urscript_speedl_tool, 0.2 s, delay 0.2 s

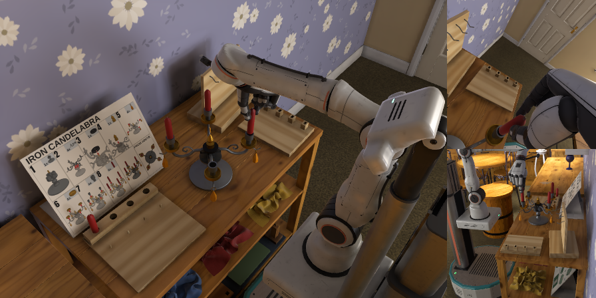R 103 861 991, -2 100 0, 71 1 71, 6, tips 22 48 177, 22 85 178, 9 64 89, -15 60 79, -31 60 72. Base. Camera 1154, 1 72 69, 100 -1 0

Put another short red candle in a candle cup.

speedl(in_tool([0.001, 0.000, 0.017, 0.00, 0.00, 0.00]), a=5)
rq_move(255)
set_thumb([0.000, 0.000, 0.000])
set_index([0.000, 0.000, 0.000])
set_middle([0.000, 0.000, 0.000])
set_ring([0.000, 0.000, 0.000])
set_little([0.000, 0.000, 0.000])
set_base([0.000, 0.000, 0.00])
